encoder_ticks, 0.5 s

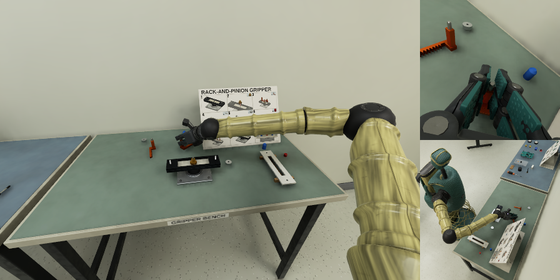R joints 108 45 68 110 55 31 55, 860 -57 50, 68 49 -55, 58 -81 0, 11. Torso joints 468. Head -14 32. Camera 137 -23 489, 82 -21 -53, -24 -97 0
3282,2558,2818,3298,2672,2400,2675,11,468,1887,2410

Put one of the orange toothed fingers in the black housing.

3310,2556,2813,3295,2712,2402,2654,0,468,1887,2410
